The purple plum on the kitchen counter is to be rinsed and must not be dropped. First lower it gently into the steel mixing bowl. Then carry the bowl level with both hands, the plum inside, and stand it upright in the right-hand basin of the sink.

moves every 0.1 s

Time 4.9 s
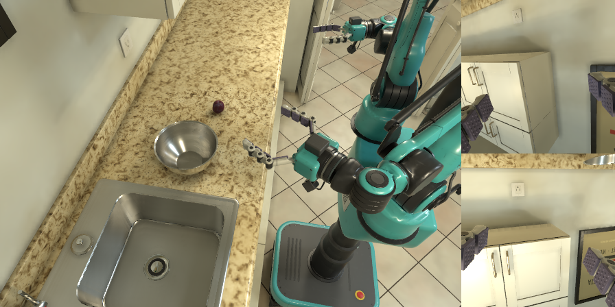C552 R579664519401507491507476403116e632583471 L517629372429507570431509428116e647589379

R501498499 L501499499
R498499498501499499500
R495501496504498497500
R486504493508495494500
R477508489514492490500
R466512485521487486500
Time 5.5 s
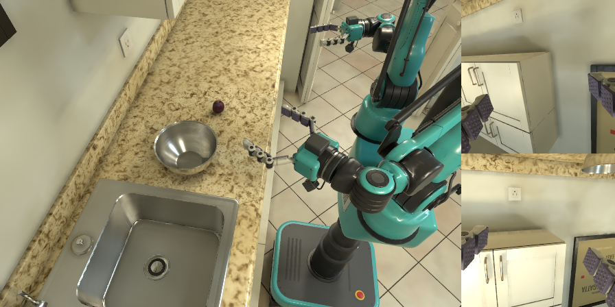C552 R575666517402513488510482402116e630582468 L517629372429507570431509428116e647589379

R457516481528481482500 L500499498
R451518478534477480500
R448519477538473480500
R449520477540470482500
R450520479540468484494
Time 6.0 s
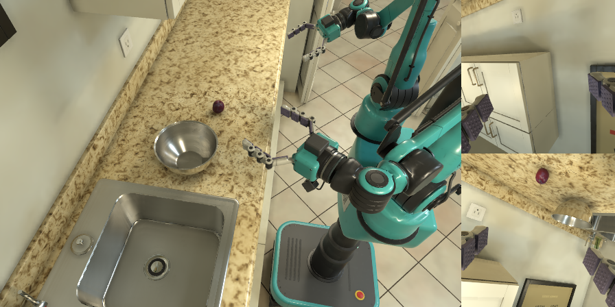C552 R556673510415545472539518410116e626580454 L517629372429507570431509428116e647589379

R452520480540467486500
R453519481539466488488
R455519482538464490500
R456519483538463492492
R457519484537462493500
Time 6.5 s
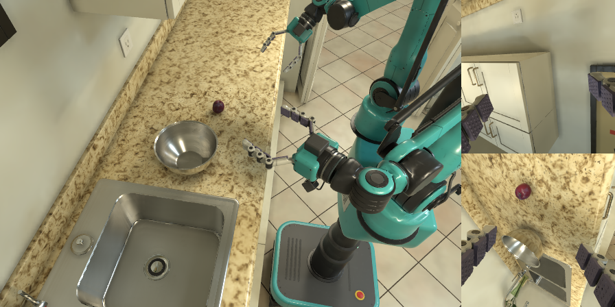C552 R537682503440574469578545456098e623580452 L517629372429507570431509428116e647589379

R457519484536461494494
R458519485536460495500
R458519486535459496495
R460519487534459497500
R460520487533458497500
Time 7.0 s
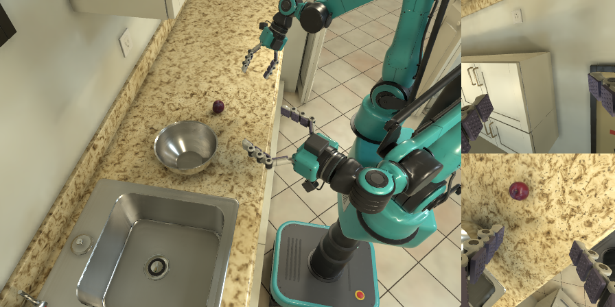C552 R520690497460590482586544525086e615581455 L517629372429507570431509428116e647589379

R461521488533458498500
R462521488532458498500
R461524489531458498500
R459527489530459498497
R457533490526464499500
